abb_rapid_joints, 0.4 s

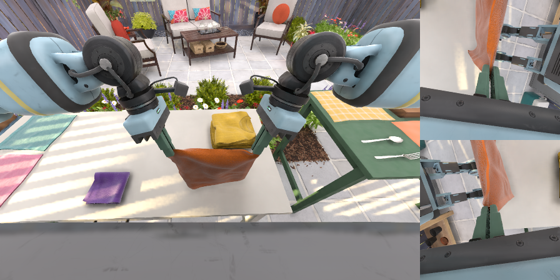R joints 121 43 -90 117 -63 83 -16, 372 -122 1064, -24 25 -94, 97 2 -24, 3. L joints 113 40 -81 117 -67 87 -10, 367 103 1062, -23 -26 -94, -97 0 24, 5. Torso joints 454. Base. Head 0 52. Camera 161 0 1363, 62 0 -78, 0 -100 0
T_ROB_R: MoveAbsJ [121.5,43.4,-90.4,116.7,-62.6,82.8,-16.3], vmax, fine, tool0;
T_ROB_R: g_MoveTo 3.2;
T_ROB_L: MoveAbsJ [113.1,40.5,-80.6,117.2,-67.0,86.9,-10.0], vmax, fine, tool0;
T_ROB_L: g_MoveTo 4.8;
Set_torso [454.0];
Set_base [0.0,0.0,0.0];
Set_head [-0.1,51.5];

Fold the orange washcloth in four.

T_ROB_R: MoveAbsJ [123.0,35.3,-90.2,118.6,-60.9,78.8,-6.5], vmax, fine, tool0;
T_ROB_R: g_MoveTo 3.7;
T_ROB_L: MoveAbsJ [113.3,51.0,-79.0,123.6,-62.7,90.2,-13.4], vmax, fine, tool0;
T_ROB_L: g_MoveTo 4.4;
Set_torso [453.2];
Set_head [0.1,51.5];
